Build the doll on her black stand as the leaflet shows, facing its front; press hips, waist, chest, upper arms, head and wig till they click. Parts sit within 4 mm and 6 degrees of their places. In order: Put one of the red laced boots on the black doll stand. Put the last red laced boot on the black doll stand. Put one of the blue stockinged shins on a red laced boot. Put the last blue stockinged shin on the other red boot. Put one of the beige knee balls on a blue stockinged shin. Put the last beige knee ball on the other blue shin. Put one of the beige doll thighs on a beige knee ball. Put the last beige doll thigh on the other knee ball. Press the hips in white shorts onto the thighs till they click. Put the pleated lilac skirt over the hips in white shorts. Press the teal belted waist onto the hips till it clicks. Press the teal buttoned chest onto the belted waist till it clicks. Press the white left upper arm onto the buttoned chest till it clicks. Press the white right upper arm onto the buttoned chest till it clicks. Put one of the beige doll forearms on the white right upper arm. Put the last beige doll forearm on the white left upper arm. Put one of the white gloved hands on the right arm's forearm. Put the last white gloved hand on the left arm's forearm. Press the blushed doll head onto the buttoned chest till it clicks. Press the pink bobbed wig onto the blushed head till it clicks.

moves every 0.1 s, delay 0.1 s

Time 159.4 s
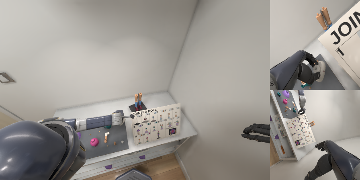C542 R614588270527594521439500579096t515488623i521606624m504606625r487607622l472604602e613596191 L475671352500600500507500400021t515472624i524436625m506436625r490457557l478458551e405599301

L519466533500509499500e510478528
L520467534500509499500e512478527
L520468535501509500500e514478526
L521469535501509500500e516478525
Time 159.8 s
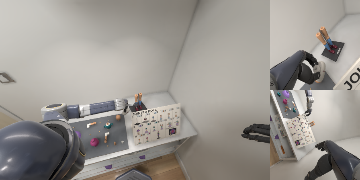C542 R614588270527594521439500579096t515488623i521606624m504606625r487607622l472604602e613596191 L484657367500600500493500400021t515472624i524436625m506436625r490457557l478458551e410589313

L522471536500509499500e519479524
L523473537500509499500e522480523
L524475537501509500500e525484521
L526478537501509500500e529486520
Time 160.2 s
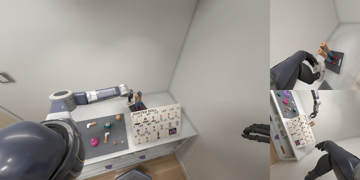C542 R614588270527594521439500579096t515488623i521606624m504606625r487607622l472604602e612596190 L495644384500600500479500402021t515472624i524436625m506436625r490457557l478458551e420580323

L526485534501508499500e531490518
L524491529501507499500e530495514
L520497523501506500500e527499510
L515502516501505500500e522502507
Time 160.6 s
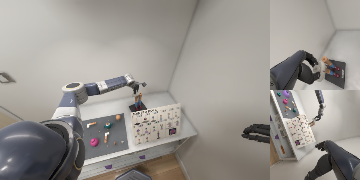C542 R614588270527594521439500579096t515488623i521606624m504606625r487607622l472604602e612596190 L506639398501600500467500406021t515472624i524436625m506436625r490457557l478458551e433577329

L509504509
L503502503
Lt500484496m500509496r499499499l500500499
hold
